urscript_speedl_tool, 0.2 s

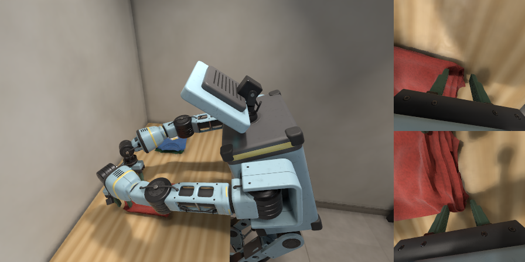R -318 831 798, 14 99 -9, -98 15 13, 48. L -343 831 648, 15 99 3, -98 14 14, 47. Base. Camera 1650, 0 54 84, 100 -1 0

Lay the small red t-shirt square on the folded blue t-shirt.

speedl(in_tool([0.000, -0.002, 0.000, 0.00, 0.00, 0.00]), a=5) # right
rq_move(144) # right
speedl(in_tool([0.000, 0.000, 0.000, 0.00, 0.00, 0.00]), a=5) # left
rq_move(146) # left
set_base([0.000, 0.000, 0.00])
